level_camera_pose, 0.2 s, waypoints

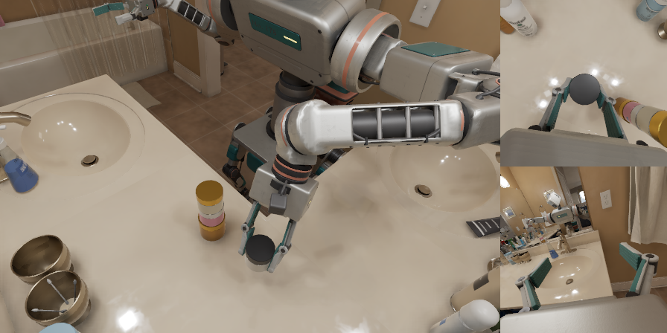R -496 402 1093, -65 7 -76, -76 8 65, 144. L 49 521 265, -21 91 -34, -85 0 53, 53. Camera 627, 4 72 69, 100 -6 0
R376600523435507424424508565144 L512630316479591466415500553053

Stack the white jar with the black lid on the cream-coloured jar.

L509617320476591468420500560044
